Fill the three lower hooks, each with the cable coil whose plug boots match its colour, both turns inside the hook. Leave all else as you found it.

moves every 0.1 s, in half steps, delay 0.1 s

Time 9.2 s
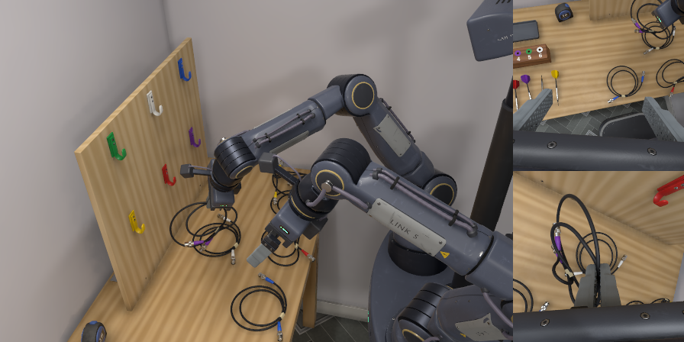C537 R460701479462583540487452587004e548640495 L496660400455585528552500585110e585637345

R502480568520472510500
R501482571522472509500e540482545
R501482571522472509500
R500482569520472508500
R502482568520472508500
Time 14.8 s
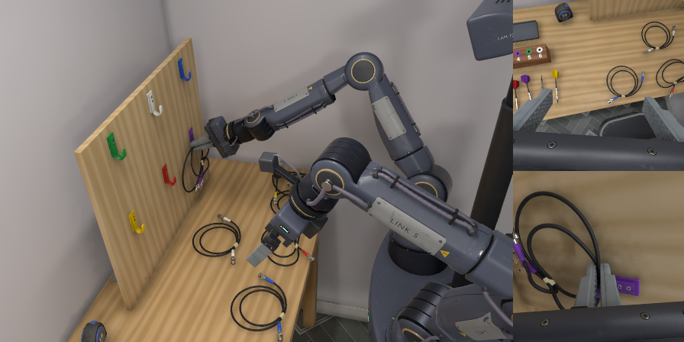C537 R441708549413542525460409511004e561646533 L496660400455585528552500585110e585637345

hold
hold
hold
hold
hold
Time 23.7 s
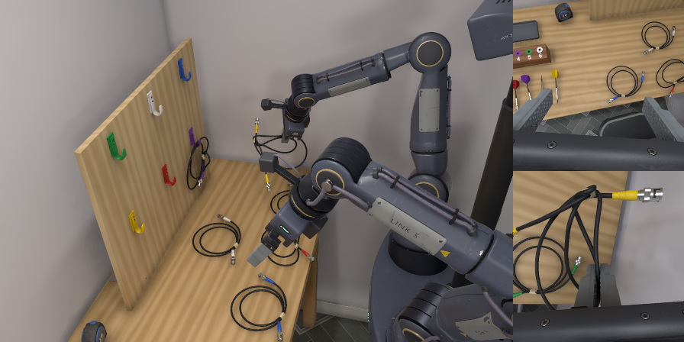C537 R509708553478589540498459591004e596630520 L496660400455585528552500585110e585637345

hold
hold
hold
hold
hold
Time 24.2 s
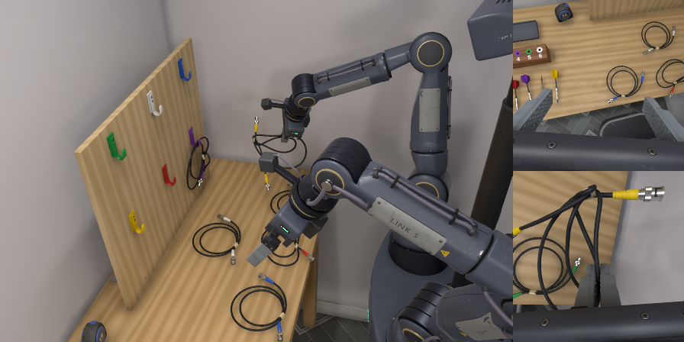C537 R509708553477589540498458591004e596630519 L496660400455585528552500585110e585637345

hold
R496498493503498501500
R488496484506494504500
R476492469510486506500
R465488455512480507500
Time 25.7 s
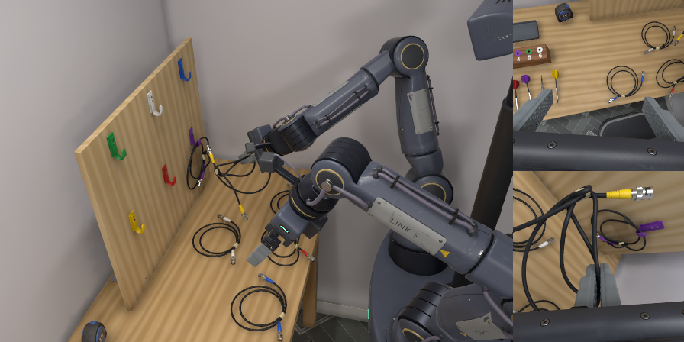C537 R476699514435560547468423555004e578632518 L496660400455585528552500585110e585637345

R445480429521470512500
R446482426521472512500
R445482424521472512500
R446482426519472511500
R445488429516474510500
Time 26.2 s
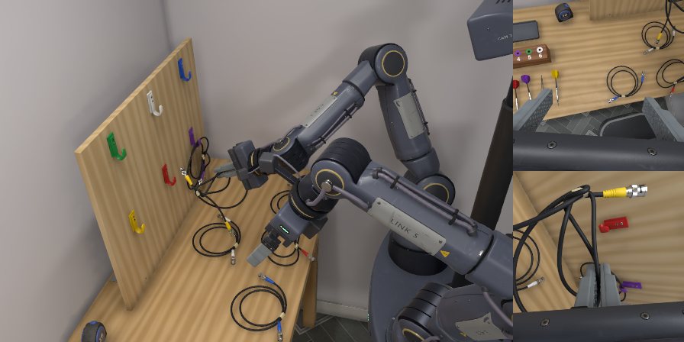C537 R461695494419545538464411529004e565634514 L496660400455585528552500585110e585637345

R444496432515478508500
R442504432512484507500
R441510433507488505500
R440514436506490504500
R444514440506492504500e439538467
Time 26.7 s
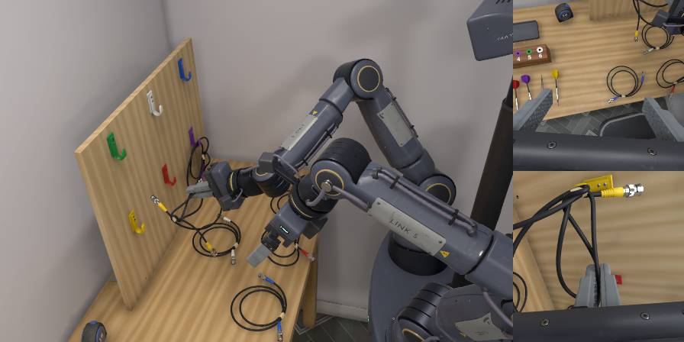C537 R444696476412537530466407515004e549641505 L496660400455585528552500585110e585637345

R449514445504492505500
R457512457504494503500
R471506468504496503500
R483502479
R494500492501498502500
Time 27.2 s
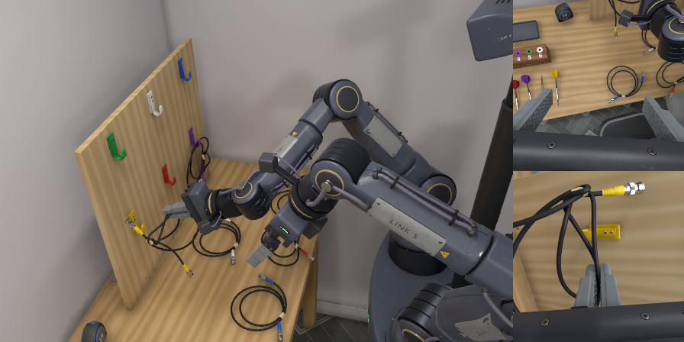C537 R433699465410534527467406510004e539648498 L496660400455585528552500585110e585637345

hold
hold
hold
hold
hold
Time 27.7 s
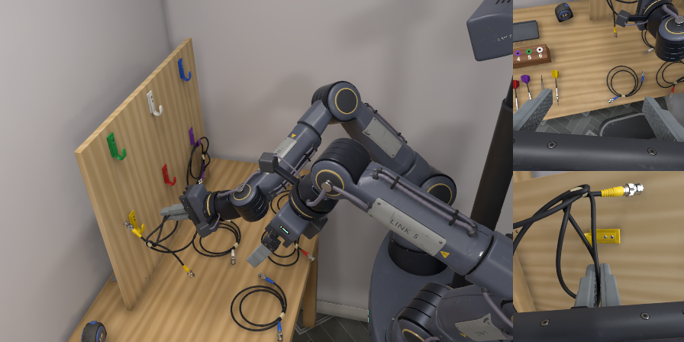C537 R433700465410534527467406509004e539649498 L496660400455585528552500585110e585637345

hold
R502498504
hold
hold
hold
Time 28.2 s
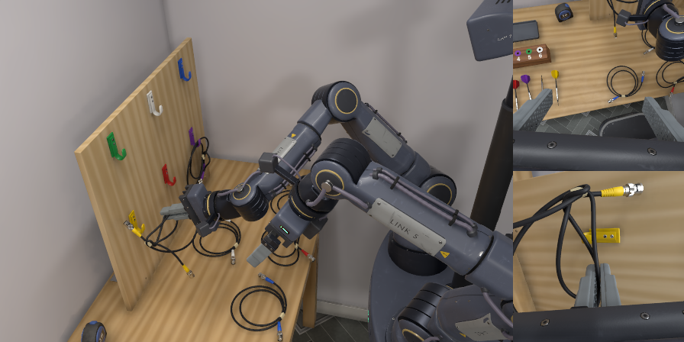C537 R433700465410534527467406509004e539649498 L496660400455585528552500585110e585637345

hold
hold
hold
hold
R499498503500500504500
R495498504503500510500
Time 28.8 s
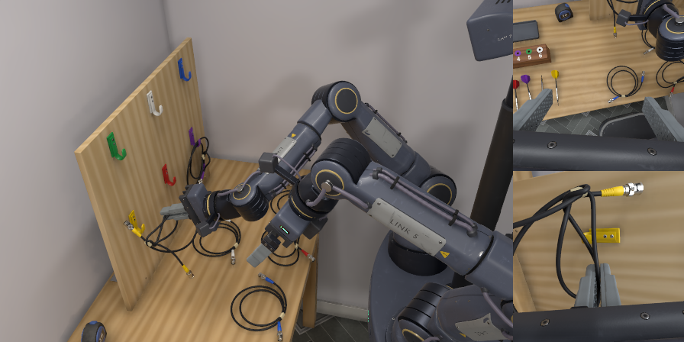C537 R433699465410534527468406509004e538649498 L496660400455585528552500585110e585637345

R488498508504500518500
R483496511506500526500
R478496513509500531500
R478498513509500531500
R475500512506500526500
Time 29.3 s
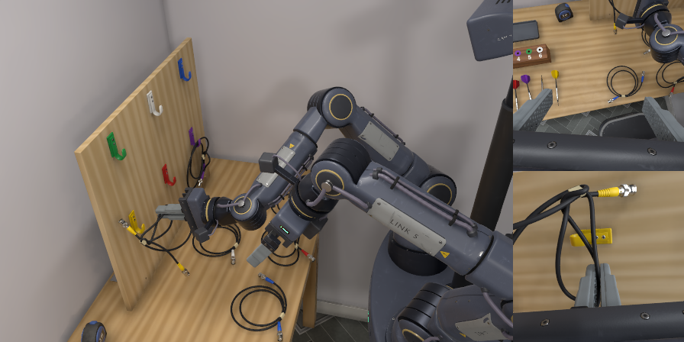C537 R428699467405513528488401504004e534653496 L496660400455585528552500585110e585637345

R474502511505498520500
R472502511503500512500
R472504511
R472504511
R477504511
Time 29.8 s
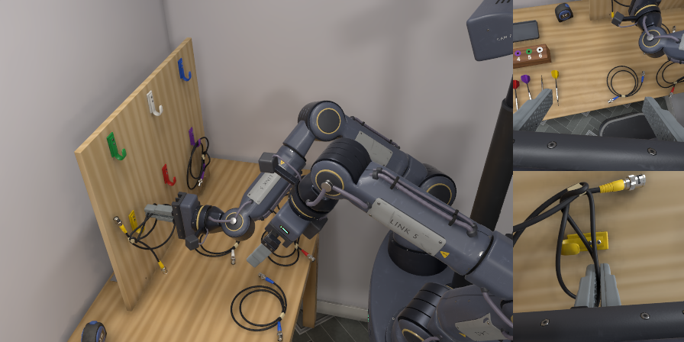C537 R420700470404500528500400500004e529660495 L496660400455585528552500585110e585637345

R486502507
R493500504
R496498502
hold
hold
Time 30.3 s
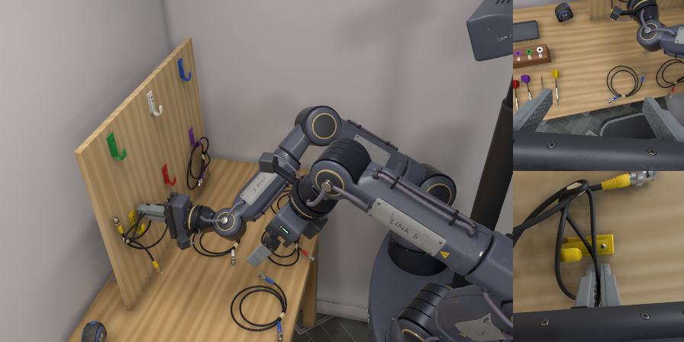C537 R416701471404501528499400500004e528661494 L496660400455585528552500585110e585637345

R503498501
hold
hold
hold
hold
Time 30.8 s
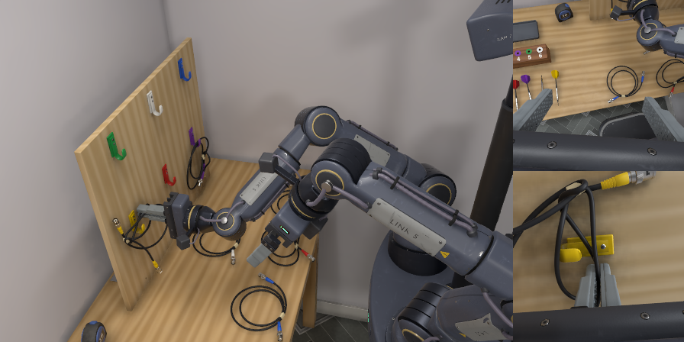C537 R416701471404501528499400500004e528661494 L496660400455585528552500585110e585637345

hold
hold
R503502501
R503508501
R503516501499500503500
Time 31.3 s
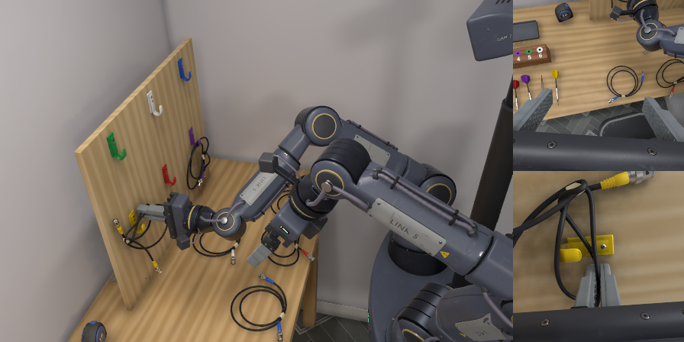C537 R416702471404501528499400500004e527662494 L496660400455585528552500585110e585637345

R503520501
R503522501
R504520503500498500500
R503516501
R503510501
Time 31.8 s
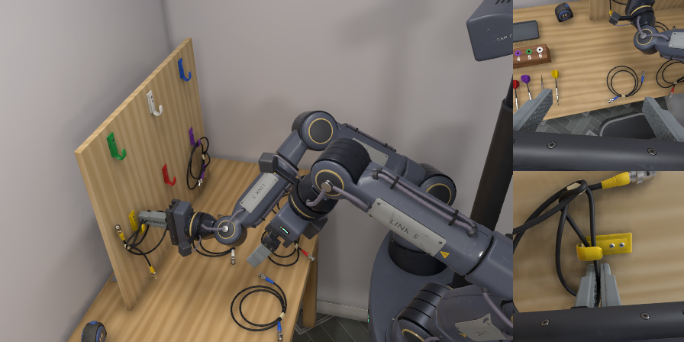C537 R417707471404500528500400500004e526664494 L496660400455585528552500585110e585637345

R503504501
hold
hold
hold
hold
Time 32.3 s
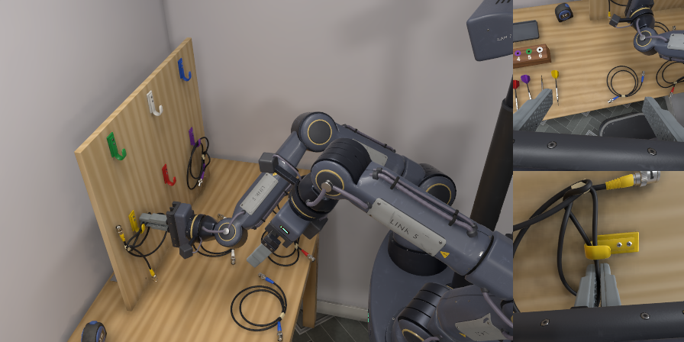C537 R417709471404500527500400500004e525665494 L496660400455585528552500585110e585637345

hold
hold
R503498501500500500514
hold
hold
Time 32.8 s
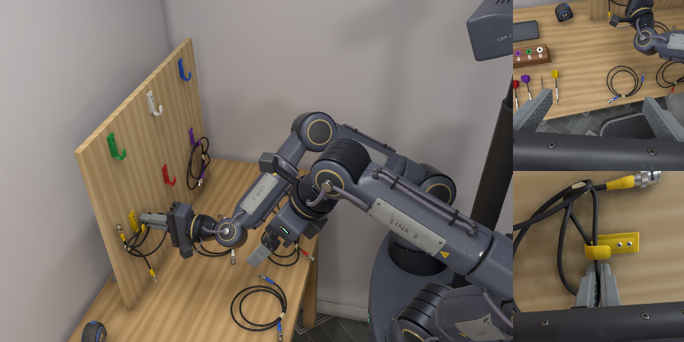C537 R417709471404500527500400500004e525665494 L496660400455585528552500585110e585637345

hold
hold
hold
hold
R507498501
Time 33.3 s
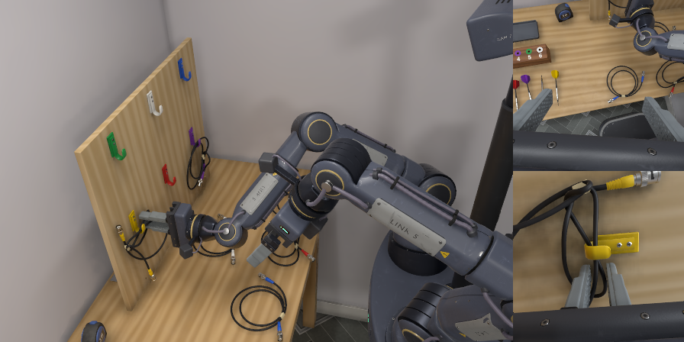C537 R417709471404500527500400500018e525665494 L496660400455585528552500585110e585637345

R517498498
R532494493
R548490488e512480507
R565490486499502498500
R575492490496502493503
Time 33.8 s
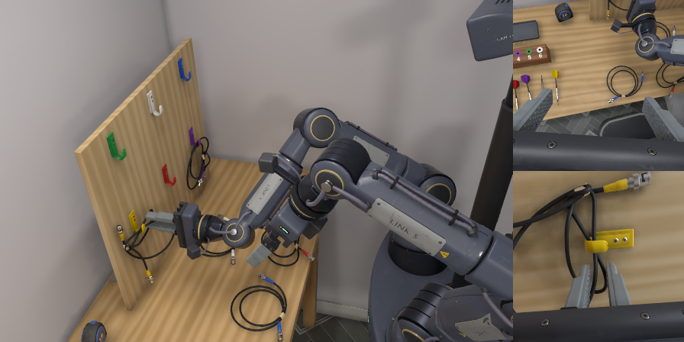C537 R424708469404500527500400500018e529660495 L496660400455585528552500585110e585637345

R571498499493502486500
R563506509489504478504
R552516519487506473500
R546520526484506468504
R541522529485506465500
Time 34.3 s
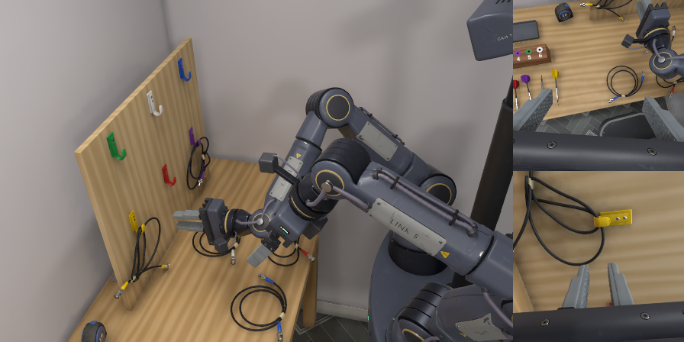C537 R441710470407520530482402510023e538650501 L496660400455585528552500585110e585637345

R541522529485508465500
R544522530483508466500
R544522530483506466503
R544522532482506464500
R543522528483506466500e526492534
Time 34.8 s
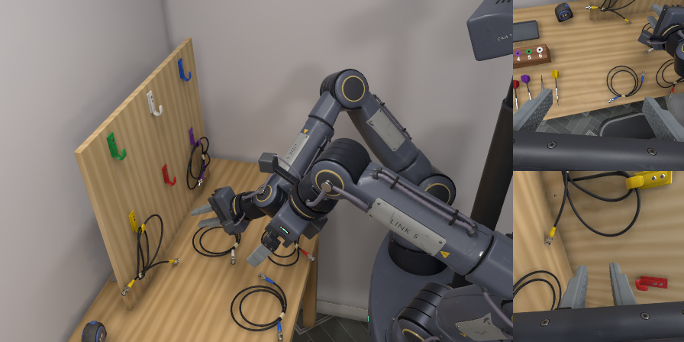C537 R452716478420552530454415525026e547644509 L496660400455585528552500585110e585637345

R543522528483506466500e521496534
R544520527484508463503e520498532
R546518526482506464500
R546520526483506466500
R547520528483506466500
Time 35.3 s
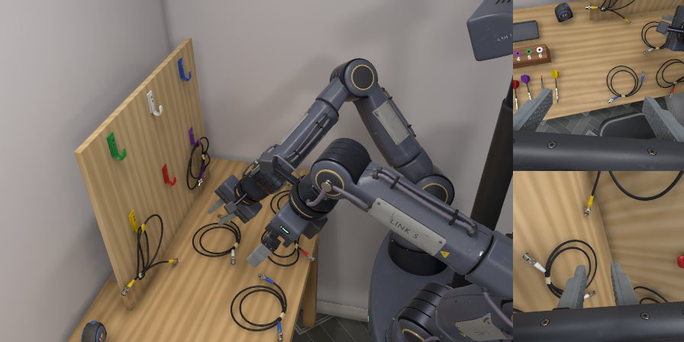C537 R463722485443579523432439540029e553643517 L496660400455585528552500585110e585637345

R546520526485506465503
R546520526485506465500
R545518525483508466500
R548516525483508466500
R548516525483506466500
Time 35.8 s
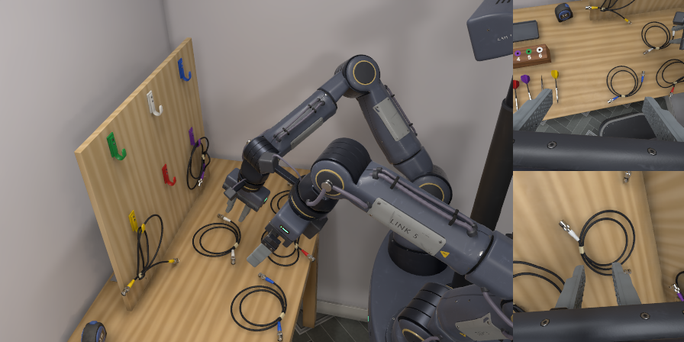C537 R475727492472595512420469552032e555646525 L496660400455585528552500585110e585637345

R546520526486506467500
R547526528487506469500
R544536527489504478500
R544546527493502486500
R542554526496502491500e507516528
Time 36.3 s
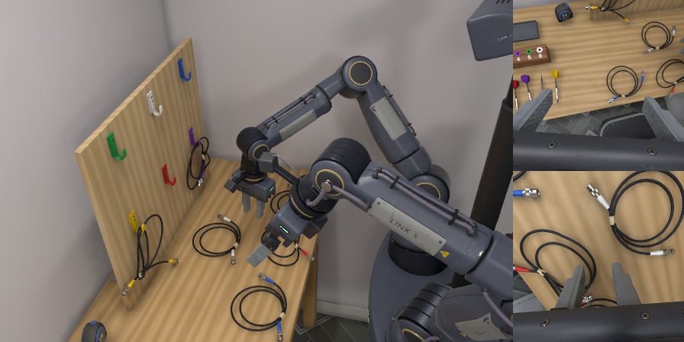C537 R487735499497600501418497558032e556649531 L496660400455585528552500585110e585637345

R535552525
R524540517
R516524510
R509510505
hold
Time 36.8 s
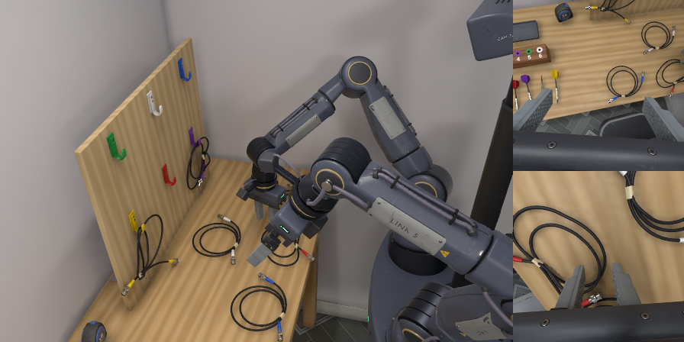C537 R494745504500600500419500558032e557651535 L496660400455585528552500585110e585637345

hold
hold
R500498500
hold
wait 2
R500508500
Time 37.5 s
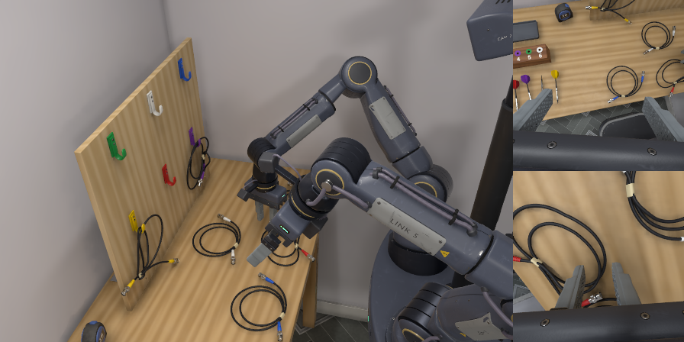C537 R494745504500600500419500558032e557651535 L496660400455585528552500585110e585637345

R500520500
R500536500
R499546503
R499546503
R501538502
